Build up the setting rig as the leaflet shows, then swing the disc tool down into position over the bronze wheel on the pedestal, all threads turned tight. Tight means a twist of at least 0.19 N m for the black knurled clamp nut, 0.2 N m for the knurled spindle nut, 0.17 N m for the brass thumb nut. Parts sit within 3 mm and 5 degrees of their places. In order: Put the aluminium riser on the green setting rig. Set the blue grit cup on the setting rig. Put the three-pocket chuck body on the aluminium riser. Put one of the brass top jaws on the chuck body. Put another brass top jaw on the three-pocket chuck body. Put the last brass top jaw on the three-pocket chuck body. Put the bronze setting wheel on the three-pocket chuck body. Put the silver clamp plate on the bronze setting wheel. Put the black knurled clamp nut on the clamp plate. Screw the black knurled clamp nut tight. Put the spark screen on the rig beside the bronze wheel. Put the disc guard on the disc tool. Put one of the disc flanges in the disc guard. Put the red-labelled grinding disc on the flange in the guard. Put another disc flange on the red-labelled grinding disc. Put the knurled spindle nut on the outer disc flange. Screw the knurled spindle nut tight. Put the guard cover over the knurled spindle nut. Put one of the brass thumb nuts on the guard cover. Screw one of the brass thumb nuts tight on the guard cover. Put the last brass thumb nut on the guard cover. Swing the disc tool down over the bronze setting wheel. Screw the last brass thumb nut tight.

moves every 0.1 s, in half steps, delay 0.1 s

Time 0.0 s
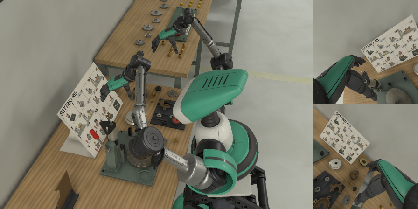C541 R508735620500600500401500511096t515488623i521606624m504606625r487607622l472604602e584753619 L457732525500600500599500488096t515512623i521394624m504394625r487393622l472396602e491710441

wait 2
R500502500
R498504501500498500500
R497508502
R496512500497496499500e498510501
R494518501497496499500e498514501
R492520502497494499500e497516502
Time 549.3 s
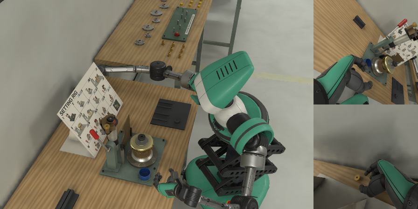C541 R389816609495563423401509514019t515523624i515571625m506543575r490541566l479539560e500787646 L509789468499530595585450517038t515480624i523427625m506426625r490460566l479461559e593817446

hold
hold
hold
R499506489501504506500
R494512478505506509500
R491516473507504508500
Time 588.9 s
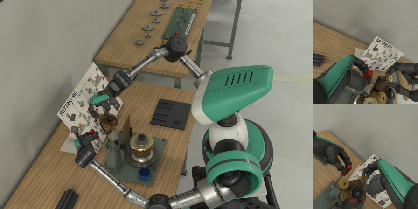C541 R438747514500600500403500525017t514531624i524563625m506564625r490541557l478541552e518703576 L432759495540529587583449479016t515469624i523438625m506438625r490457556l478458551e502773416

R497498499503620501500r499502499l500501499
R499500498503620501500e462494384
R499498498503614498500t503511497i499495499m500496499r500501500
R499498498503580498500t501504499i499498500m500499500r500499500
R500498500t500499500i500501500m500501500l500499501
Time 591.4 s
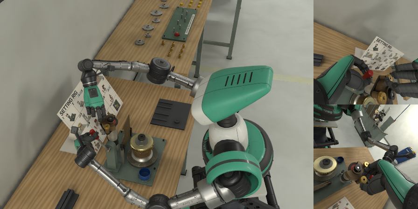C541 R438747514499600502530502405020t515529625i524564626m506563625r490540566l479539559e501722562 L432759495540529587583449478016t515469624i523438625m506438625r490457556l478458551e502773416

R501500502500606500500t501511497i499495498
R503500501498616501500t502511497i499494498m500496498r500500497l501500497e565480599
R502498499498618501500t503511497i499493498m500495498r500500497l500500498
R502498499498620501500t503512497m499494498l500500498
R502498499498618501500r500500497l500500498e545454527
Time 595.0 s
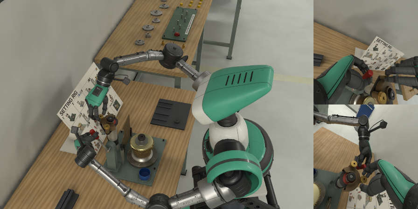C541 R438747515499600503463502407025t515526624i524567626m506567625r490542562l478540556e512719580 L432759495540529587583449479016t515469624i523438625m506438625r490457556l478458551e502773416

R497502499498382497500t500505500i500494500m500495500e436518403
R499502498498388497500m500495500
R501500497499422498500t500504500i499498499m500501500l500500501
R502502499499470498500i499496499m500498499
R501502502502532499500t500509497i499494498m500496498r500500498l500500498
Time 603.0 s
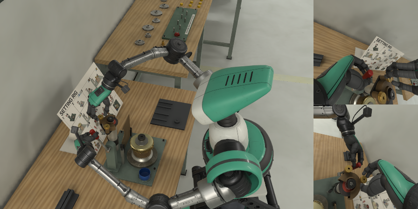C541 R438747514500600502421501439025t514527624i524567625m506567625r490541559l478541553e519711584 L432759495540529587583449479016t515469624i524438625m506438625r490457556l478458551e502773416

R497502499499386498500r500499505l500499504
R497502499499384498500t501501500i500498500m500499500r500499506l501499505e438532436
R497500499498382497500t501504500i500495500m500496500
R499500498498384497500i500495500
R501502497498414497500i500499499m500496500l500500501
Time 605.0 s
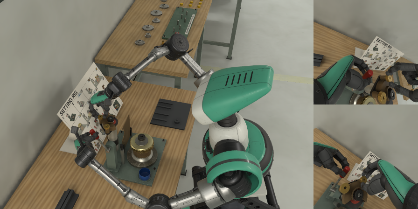C541 R438746514500600500408500538017t513531624i525563626m507564625r490541558l479541552e519698571 L432759495540529587583449479016t515469624i524438625m506438625r490457556l478458551e502773416

R498502501502620499500
R498502501502620499500t505510498i498494498m499494498r500501499e460510385 Lt502477491i498511496m500508497
R499504498503592501500t505507498m499496499
R499506498503548501500t505504500i499496499m500499500r500501500l500500501
Rt501502500i499498500r500500502l501499502
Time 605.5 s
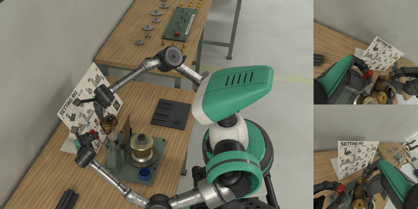C541 R438745514499600501473499596013t515534623i524561625m506562625r490542556l478542551e510696545 L432759495540529587583449478016t515469624i524438625m506438625r490457556l478458551e502773417

hold
R500508500
Ri500498499r500500502l500500501
Rt501499500i500500499m500501500l500500502
Rt501495501i500504500m500504501r500500504l500499503
Rt500492501i500507500m500506500r500498506l501497504
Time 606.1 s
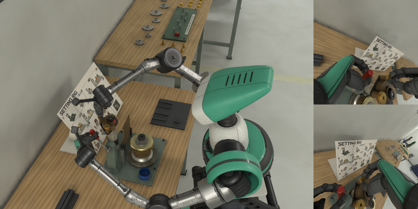C541 R438745514499600501475499597014t515533623i524562625m506563625r490542560l478541554e510697544 L432759495540529587583449479016t515469624i524438625m506438625r490457556l478458551e502773416

Rt500492501
Rt500494500i500505500m500503500l501499503
R498500501500490500500t500498500i500501500r500500502l500500501
R498500501500452500500r500500501l500501501
R500500500499412498500t500501500l500501501e532482581
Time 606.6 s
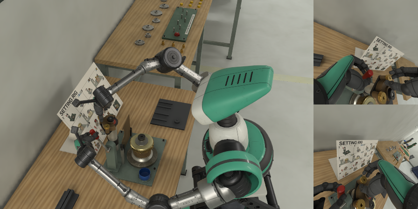C541 R438746514499600501464499593029t515524624i524569625m506569625r490540566l479538558e511696547 L432759495540529587583449478016t515469624i524438625m506438625r490457556l478458551e502773416

R503500501499390498500
R503500501500384500500e539504609
R500500500498384501500
R500502500499384498500e530536601
R501502502499384498500
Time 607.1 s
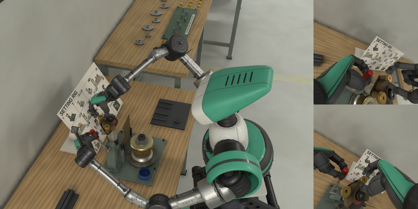C541 R438747514500600501402500521026t516528624i524568625m506569625r490540566l479539559e519699572 L432759495540529587583449479016t515469624i524438625m506438625r490457556l478458551e502773416

R501502502497384499500t498497501
R500504504497386499500t498496501e502564556
R498502504497386499500t499496501
R497500502498386501500t500499500
R496500500497384499500e459550484
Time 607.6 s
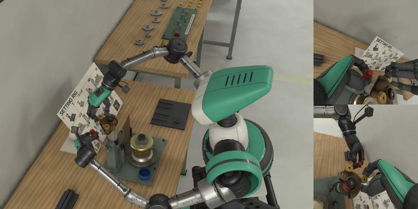C541 R438748514500600502422502437029t514525625i524568625m506569625r490540566l479539559e519711584 L432759495540529587583449479016t515469624i524438625m506438625r490457556l478458551e502773416

R498502501499384498500t501501500
R499502498496394498500
R499504498496434498500
R499502498497474499500t500504500i500498500m500497500
Rt500505500i500492500m500495500
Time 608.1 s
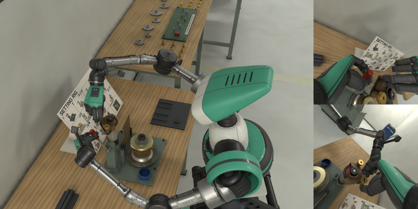C541 R438748514499600501491501400027t515526625i524568625m506568625r490540566l479539559e508721575 L432759495540529587583449479016t515469624i523438625m506438625r490457556l478458551e502773416

Rt500505500i500496500
R498500501t500505500i500496500m500495500
Rt501508498i499497499m500497499
Rt502521493i498490497m499491496r500500497l500501498
Rt504533485i497483494m499485492
Rt504535483i497482493m499483492r500500497l501500497
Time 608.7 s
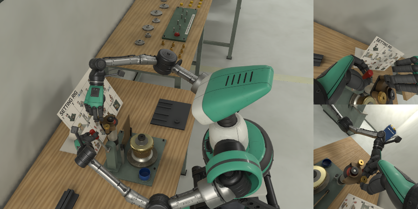C541 R438748514499600501491501400018t515530625i523563625m506564625r490540566l479539559e508721575 L432759495540529587583449479016t515469624i523438625m506438625r490457556l478458551e502773416

Rt504535483i497481493m499482492r500500497l501500498
Rr500500497l501500498
R499498498500504500500m500483492r500500497l500500498
R497500499502520499500r500500497l500500498
R497500499502536499500e523488524
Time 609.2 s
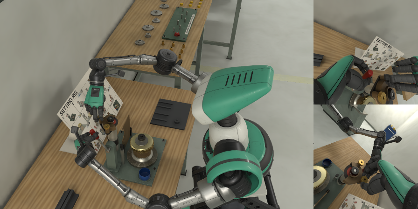C541 R438748514500600501490501400016t515532624i523563625m505563625r490540561l479540555e508721575 L432759495540529587583449479016t515469624i523438625m506438625r490457556l478458551e502773416

R498500501500546500500t505533485i498482493m500484493r500501497l500501498
R498498501501548502500i498484494m499485493l500501498
R497498502501548502500t507532486
R497500502500544500500t508530487i498487495r500501499l500501499
R496500500498528501500t509529488m500485493l500501499
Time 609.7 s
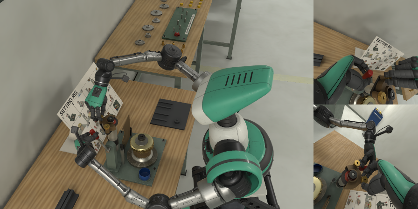C541 R439748514500600502456501410015t511532624i524561625m506564625r490541557l479541552e513718582 L432759495540529587583449479016t515469624i524438625m506438625r490457556l478458551e502773416

Rt509528489r499501499
Rt510528489r499501499
Ri497488496m499486494r499502499
Rt510527489
R498498501500510500500e505490501
R497500502502520499500e511484503
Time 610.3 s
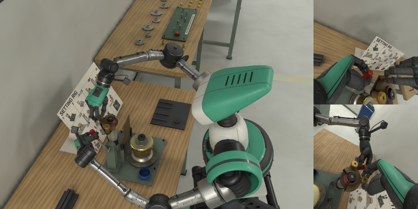C541 R438748514500600501446500416015t511531624i525561625m506563625r490543556l478542551e515717583 L432759495540529587583449479016t515469624i524438625m506438625r490457556l478458551e502773416

R498500501501520502500t511527489
R498500501501512502500
hold
hold
Rt508520494i497491497m500490496
Rt502506499i499497499m500497499
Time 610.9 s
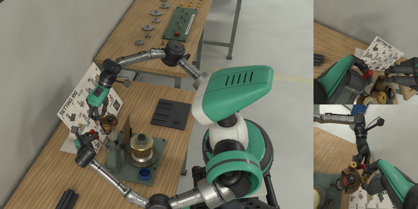C541 R438748514499600501437500422016t512531624i524561625m506564625r490543556l478542551e517715584 L432759495540529587583449479016t515469624i524438625m506438625r490457556l478458551e502773416

Rt500499500i500501500m500501500
R497500502t500499500m500501500
Rt501499500i500502500m500502500
Rt500498500i500502500m500502500
Rt501494500i500506500m500506500r500499502l500499501
Rt502494500i499506500m500504500r500498504l501498503
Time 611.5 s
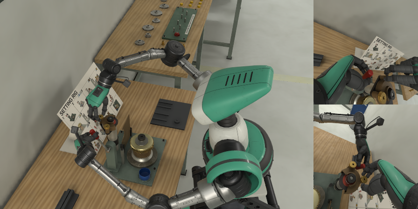C541 R438748514499600501437501422024t512527624i525565625m506568625r490543556l478542551e517715584 L432759495540529587583449479016t515469624i523438625m506438625r490457556l478458551e502773416

Rt503497500m501502500r501497505l501498505
Ri499501500r500499506l500499503
R500498500l500500502
R500490500r500500504l500500502
R500480500r500500502
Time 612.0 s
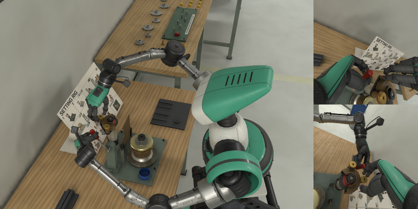C541 R438748514499600501437501422030t514524624i524569625m506570625r490541563l478540556e517715584 L432759495540529587583449479016t515469624i523438625m506438625r490457556l478458551e502773416

R499470498r500500502
R500470500l500500502
R500480500
R500492500
Rl501500501
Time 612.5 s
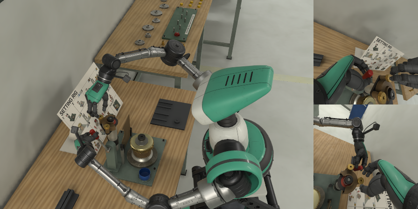C541 R438742514499600501437500422030t514524624i524569625m506570625r490541566l478539559e517713583 L432759495540529587583449479016t515469624i523438625m506438625r490457556l478458551e502773416

hold
Lt503477492i498512496m500508497
Le496486481
Le495468459
Le494454446
Le493448447
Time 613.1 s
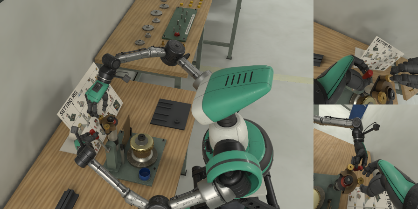C541 R438742514499600501437501422030t514524624i524569625m506570625r490541566l479539559e517713582 L432759495540529587583449479016t515469624i523438625m506438625r490457556l478458551e501768410

Le496446452
Le496442456
Le498440464
Le498440471
Le500438475
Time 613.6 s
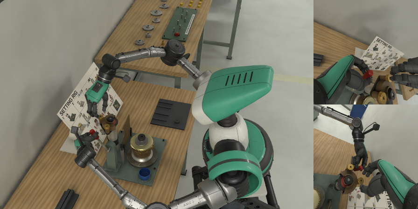C541 R438742514499600501437501422030t514524624i524569625m506570625r490541566l479539559e517713582 L432759495540529587583449478016t515469624i523438625m506438625r490457556l478458551e501753400

L498502501e499438482
Le499440487
L500502500497500499500e502440492
Le502442496
Le503440501
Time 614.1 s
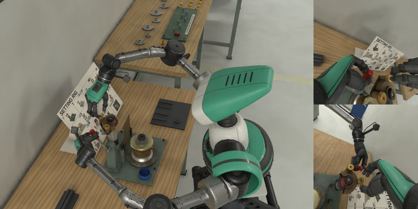C541 R438742514499600501437501422030t514524624i524569625m506570625r490541566l479539559e516713583 L432759495540529587583449478016t515469624i523438625m506438624r490457556l478458551e501741397

L499502498e503442505
Le505442509
Le504448511
Le504448516
L497502499e504458516
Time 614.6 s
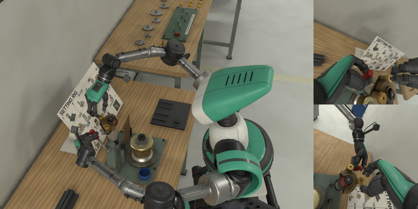C541 R438742515499600501437501422030t514524624i524569625m506570625r490541566l479539559e516713583 L432759495541529587583449478016t515469624i523438625m506438625r490457556l478458551e502725399

Le501478511
L497502499500498500500
hold
hold
hold
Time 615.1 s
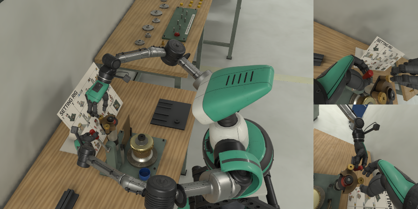C541 R438742514499600501437501422030t514524624i524569625m506570625r490541566l479539559e517713582 L432759495540529587583449479016t515469624i523439625m506438625r490457556l478458551e502722400

R507476521
R520456544
R545460559
R571484563500498500500e559510559 L499502498499500503500
R588502565499496498500e574522569 L507498496500500509500t503476491i498510497m500507497
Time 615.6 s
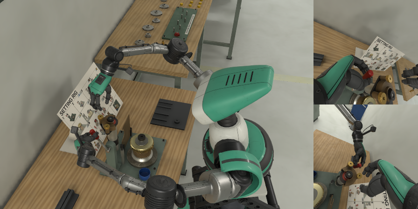C541 R443736521499600501437500422030t514524624i524569625m506570625r490541566l479539559e521713587 L432759495540529587583448479016t515470624i523439625m506438625r490457556l478458551e502722400

R597508565501496497500e580530567 L516494496503500517500e511514466
R601512564501496497500e584540563 L524490493508502526500e517524453
R605510562501496497500e585546557 L534486490509502532500t501480492i498514495m499510496e519530445
R607510563499496498500 L543482491509502536500t500483493i498518494m499512495e526534441
R607508563500496500500 L551484489511502540500e532540438
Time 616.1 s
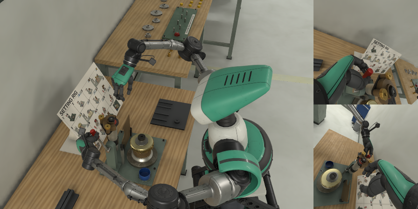C541 R469738540500600500440500420030t514524624i524569625m506570625r490541566l479539559e546724606 L435758494533533588592466478015t517465623i523434626m507435626r490457556l478458551e507727389

R606512564501494497500 L553488488514502545500e534550439
R596510560 L555492487513502548500e536548445
R563508538 L558498488513502550500e538558449
R527502515 L559504490513504550500e540574452
L558510488514504552500e540594461
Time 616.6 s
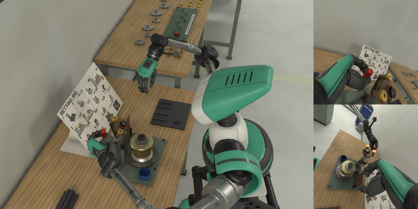C541 R490741552500600499442499419030t514524624i524569625m506570625r490541566l479539559e561736611 L445756491521535591597503477015t516466623i523435626m507435625r490457556l478458551e514736378

L554514490514504549500
L551516492513502548500
L544518493513502543500i498515495
L541520495512502541500
L536522495512502541500
